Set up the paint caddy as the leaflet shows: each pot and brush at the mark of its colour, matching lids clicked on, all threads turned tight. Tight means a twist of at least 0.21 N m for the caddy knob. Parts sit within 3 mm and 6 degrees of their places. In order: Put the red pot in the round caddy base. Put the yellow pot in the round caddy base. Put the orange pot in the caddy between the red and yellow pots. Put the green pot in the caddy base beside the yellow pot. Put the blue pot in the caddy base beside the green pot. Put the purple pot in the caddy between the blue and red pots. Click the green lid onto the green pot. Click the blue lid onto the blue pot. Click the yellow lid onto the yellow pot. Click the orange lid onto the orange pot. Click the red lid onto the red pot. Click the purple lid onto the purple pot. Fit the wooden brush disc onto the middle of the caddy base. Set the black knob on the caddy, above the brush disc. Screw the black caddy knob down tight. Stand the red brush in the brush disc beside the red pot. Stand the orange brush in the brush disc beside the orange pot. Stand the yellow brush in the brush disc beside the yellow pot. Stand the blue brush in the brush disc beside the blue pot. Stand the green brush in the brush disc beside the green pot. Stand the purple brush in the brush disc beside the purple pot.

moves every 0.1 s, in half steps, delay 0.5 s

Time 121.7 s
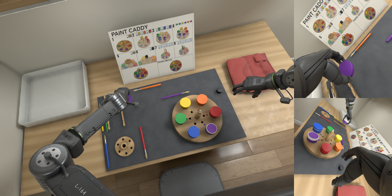C566 R590687330500600499405500530066t512500605i520579605m505579605r492534555l482533550e661623273 L459699334498600497503497400046t513490605i520432605m504431605r492466548l482466544e427619254

L628476450494526501500
L625476452494526501500r500499499e542500552
L625476452494526501500e547500556
L625476452494528501500e556500560
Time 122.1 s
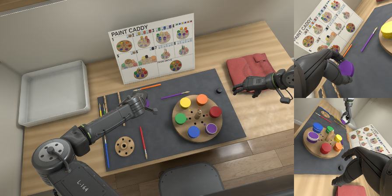C566 R590687330500600500405500530066t512500605i520579605m505579605r492534555l482533550e661623273 L481695326497600494488494401046t513490605i520432605m504431605r491465547l482465543e429618257

L625474452496526499500e563504559
L625474452496526499500e572502561
L625476452496524499500
L625480452496524501500
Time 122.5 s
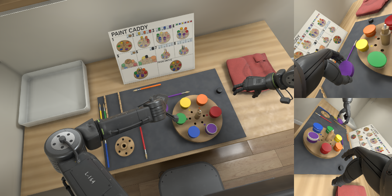C566 R590687330500600500405500530066t512500605i520579605m505579605r492534555l482533550e661623273 L503691318495600492473491404046t513490605i520432605m504431605r491464547l482465543e434619264

L625492452496522501500
L623508454496520501500
L610530457496518499500e595532533
L588554464496516499500
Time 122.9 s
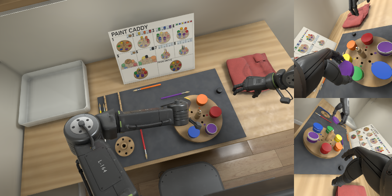C566 R590687330500600499405500530066t512500605i520579605m505579605r492534555l482533550e661623273 L524687310493599490458488410046t513490605i520432605m504431605r491464547l482465542e445619274

L559568474498514500500
L534570483498510498500
L514560491500506498500
L503546497500504498500
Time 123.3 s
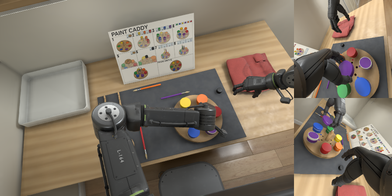C566 R591687330500600500405500530066t512500605i520579605m505579605r492534555l482533550e661623273 L546686303491599488447485417046t513490605i520432605m504431605r491464547l482465542e461622284

L498530498
hold
hold
L498500498
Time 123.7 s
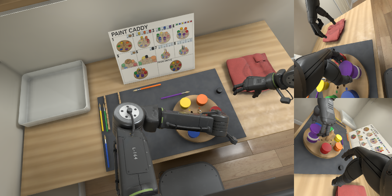C566 R591687330500600500405500530066t512500605i520579605m505579605r492534555l482533550e661623273 L556697299490599487441483421046t513490605i520432605m504431605r491464547l482465542e473629286

hold
hold
hold
hold
